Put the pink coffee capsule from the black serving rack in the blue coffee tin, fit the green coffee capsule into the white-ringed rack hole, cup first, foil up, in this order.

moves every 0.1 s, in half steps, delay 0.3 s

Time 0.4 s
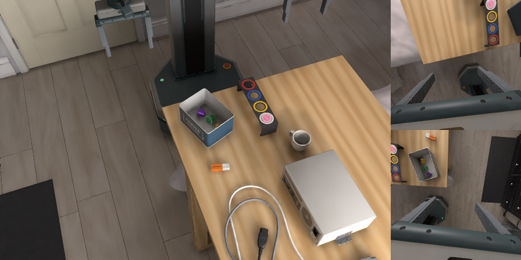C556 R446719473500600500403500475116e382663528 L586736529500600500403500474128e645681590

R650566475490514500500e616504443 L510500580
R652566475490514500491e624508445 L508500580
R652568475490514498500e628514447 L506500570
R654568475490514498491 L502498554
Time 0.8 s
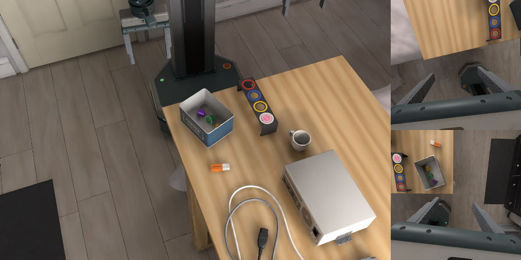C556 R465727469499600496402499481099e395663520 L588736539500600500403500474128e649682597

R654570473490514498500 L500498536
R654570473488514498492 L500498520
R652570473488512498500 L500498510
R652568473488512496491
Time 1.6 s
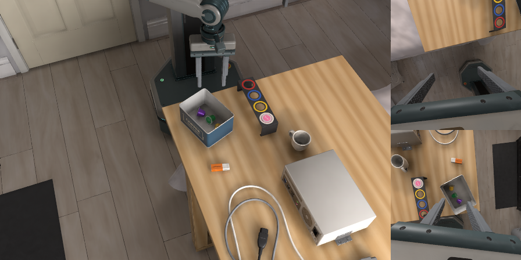C556 R511749460498599487400498496064e437671508 L589737549500600500403500474128e652683604

R642568475488512496500
R628570477490510498500
R604572482
R582574488494504498500
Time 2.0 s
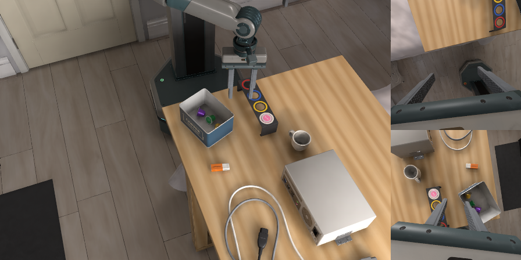C556 R534759456498598482400499503052e461679509 L589736549500600500403500474128e652683604

R558566492
R538552494
R522534496
hold
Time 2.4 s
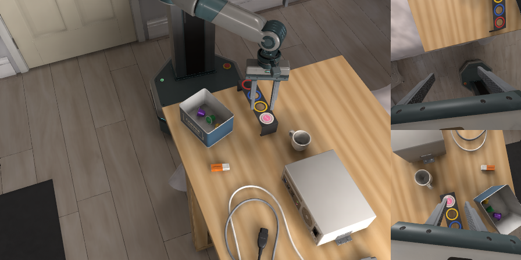C556 R549771454498598480400499506052e478690512 L589737549500600500403500474128e652683604

hold
hold
hold
hold
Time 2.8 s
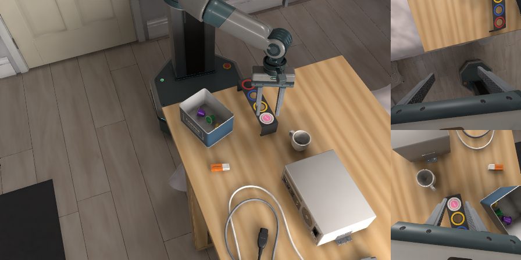C556 R553775453499598479400500506052e483694514 L589736549500600500403500474128e652682604

hold
R494496502 L496496502
R492496504 L494496504
hold
R494496504
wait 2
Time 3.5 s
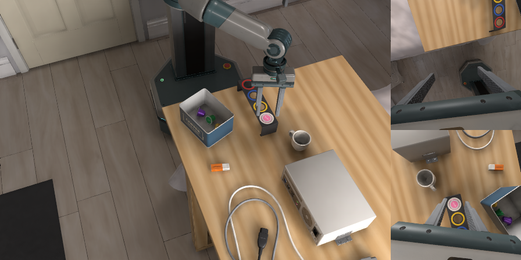C556 R552775453499598479400500506052e482694513 L589736549500600500403500474128e652682604

R498506502500500500497
R500516502500500500496
R502530500
R504540500
R502540498
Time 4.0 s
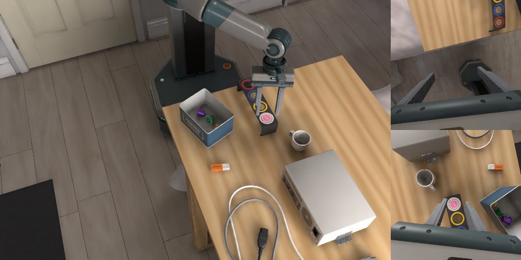C556 R552775453499598479400500506048e482695513 L589736549500600500403500474128e652682604

R502534500
R500524500
R498516502
hold
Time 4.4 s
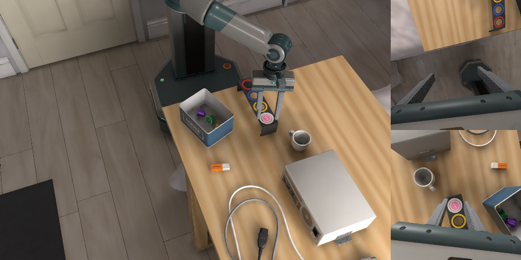C556 R553781453498598479400500506048e484699514 L589736549500600500403500474128e652682604

hold
hold
R496500504500500500483
hold
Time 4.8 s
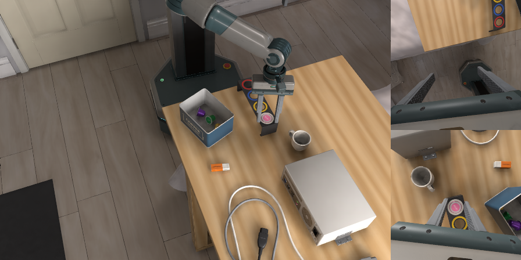C556 R553784452499598479400500506048e485701514 L588736549500600500403500474128e652682604

hold
hold
hold
R496500502500500500495
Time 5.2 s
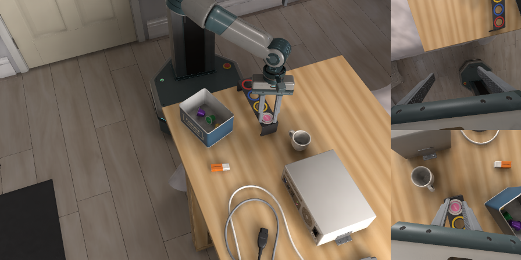C556 R553784452499598479400500506036e485701514 L589736549500600500403500474128e652682604

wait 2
R496496502
R498490502
R498478502
R496462502
R486446504500504500500
R472436502500510500500
R444434502502522500500
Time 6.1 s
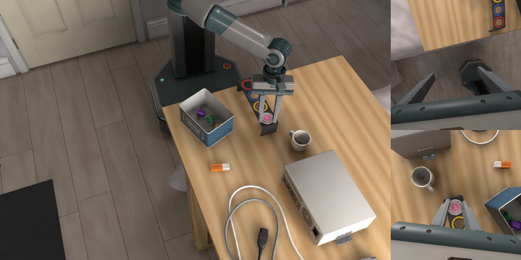C556 R553783452499598479400500506036e485699514 L589736549500600500403500474128e652682603

R416436498502532500500
R392444498504540498500
R378450499504546498500e406444474
R372456499504548500500e404450480
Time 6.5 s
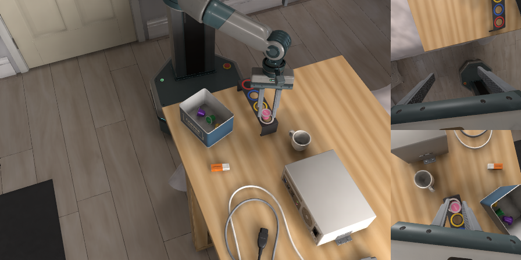C556 R549774452497598479401500512036e478692512 L589736549500600500403500474128e652682604

R370462501502550500500
R370468501502552500500
R368474499502552500500
R368480499502552502500
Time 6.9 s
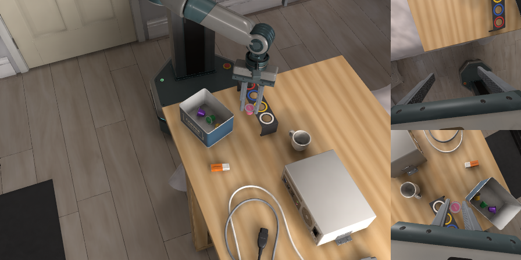C556 R532766451494598481406501535036e462683508 L588736549500600500403500474128e652682604

R366484499500552502500
R368492499500550502500
R374498501498548502500
R394500500498540502500
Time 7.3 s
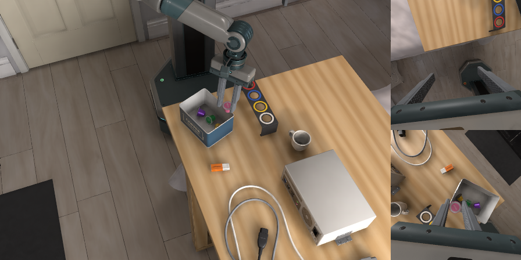C556 R512763451489598484419500558036e447678507 L588736549500600500403500474128e652682604

R418502500498532502500e456492502
R448502502500520502500
hold
R490498502
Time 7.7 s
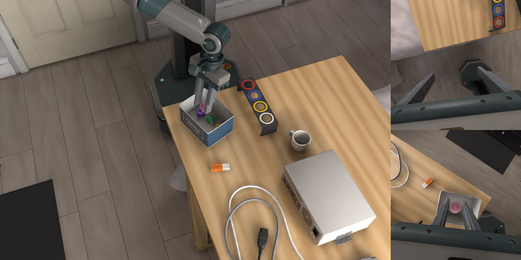C556 R494762451485598486435500576036e435676507 L588736549500600500403500474128e652683604

hold
hold
hold
R500506504
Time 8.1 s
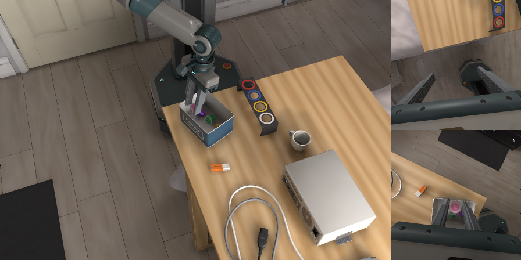C556 R490763451483598488441500580036e434675507 L589736549500600500403500474128e652683604

R506516506500498500500
R512536510500494500500
R516556510
R516572512502492500500
R514580510
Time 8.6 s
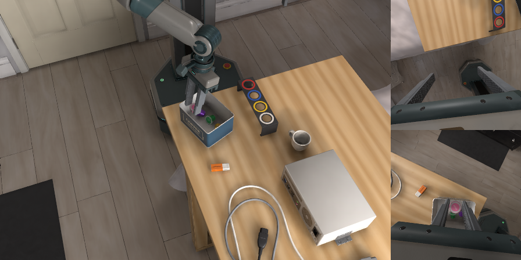C556 R490764451483598488440500580036e434676507 L588736549500600500403500474128e652682604

R508582508
R504582506500498500500
R500574504
R500562502
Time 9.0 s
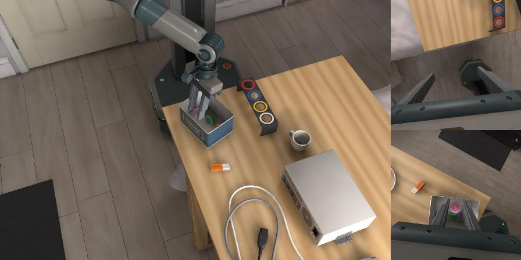C556 R493775452483598488437499578036e437683505 L588736549500600500403500474128e652682604

R498548502
R498534502
R498522502
R498514502500500500510
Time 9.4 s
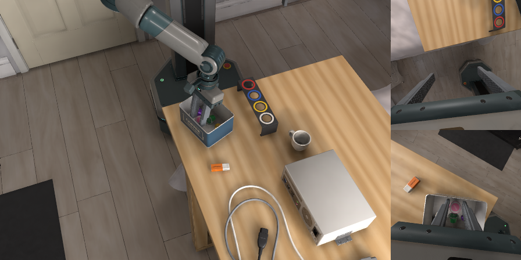C556 R494786452483598488437498578036e438689504 L588736549500600500403500474128e652682604

R498506502500500500507
hold
hold
hold
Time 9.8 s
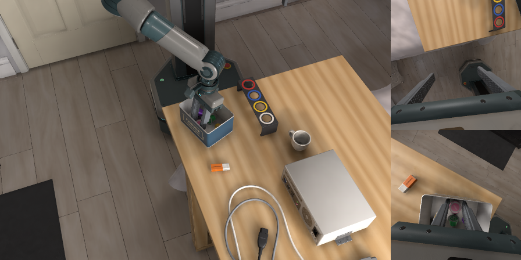C556 R494790452483598488437498578046e439691504 L588736549500600500403500474128e652682604

hold
R498492502
R498482502
R498460502
R498436502
R500418504504500498500
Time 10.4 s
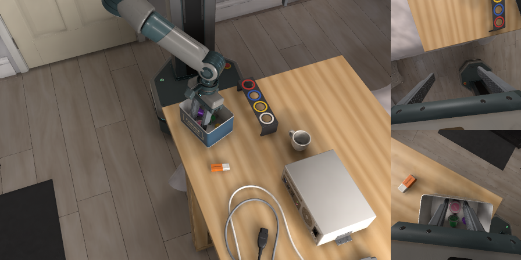C556 R494789452483598488437498578043e439691504 L588736549500600500403500474128e652683604

R504414508510502494503e498460506
R512428514522502488500
R520450520536504480500
R530470526548504474500
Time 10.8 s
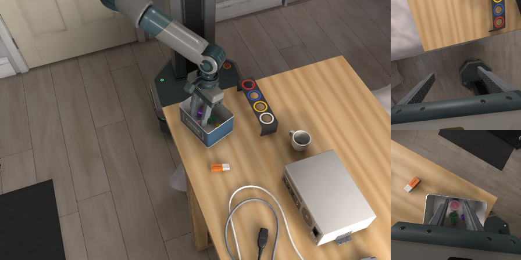C556 R494779453484598489437498578046e437685505 L588736549500600500403500474128e652682604

R534484528554506470500
R534498528552504470500
R528512526544504474500
R518534520532502482500
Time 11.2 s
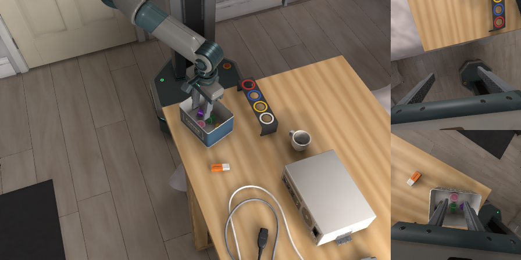C556 R498773456495599510438488578046e439688504 L588736549500600500403500474128e652682604

R510552514518502488500
R504556508
R500546504
R498530502
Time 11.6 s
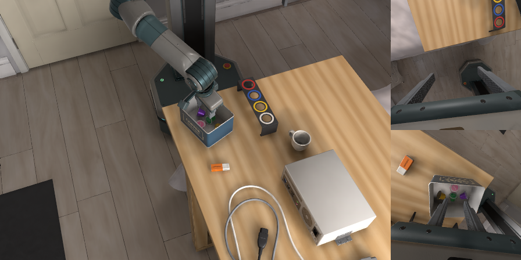C556 R502777458506595530438480576046e444698504 L588736549500600500403500474128e652682604

hold
hold
hold
hold
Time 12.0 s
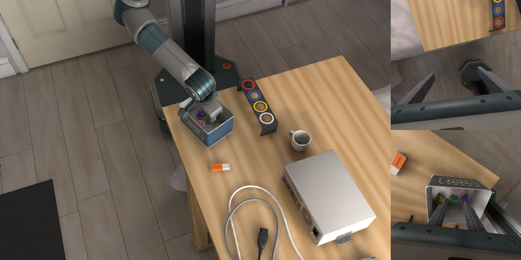C556 R502783459507595531438480576046e445702504 L588736549500600500403500474128e652682604

R498504502500500500497
R498514502500500500494
R498526502500502500500
R498536502
R496540504
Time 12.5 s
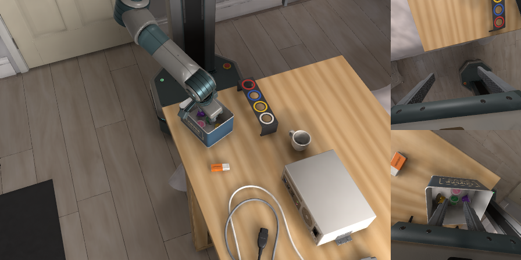C556 R502784459507595531438480576040e445703504 L588736549500600500403500474128e652682604

R496540506
R494534508
R494526506
R494518506
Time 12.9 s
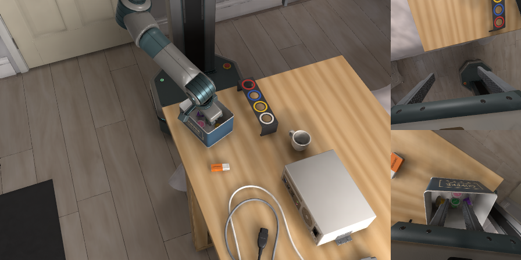C556 R502789458508595531438480576040e446706504 L588736549500600500403500474128e652682604

R496512504
hold
R498502504
hold
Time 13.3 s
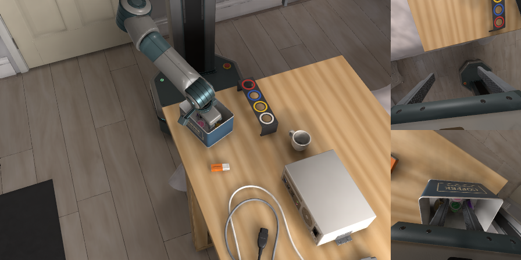C556 R502793459508595531438480576040e445708504 L588736549500600500403500474128e652682604

R498498504500500500491
hold
hold
hold
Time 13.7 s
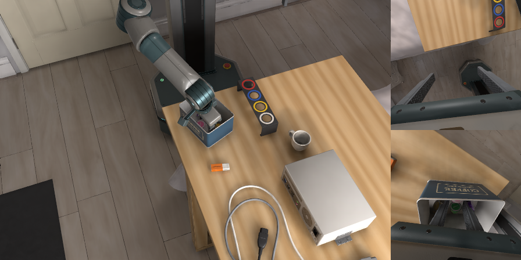C556 R502794459508595531438480576040e445709504 L588736549500600500403500474128e652682604

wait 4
R498498504
hold
hold
hold
R498492502
R500486502
R502468500
R502448498
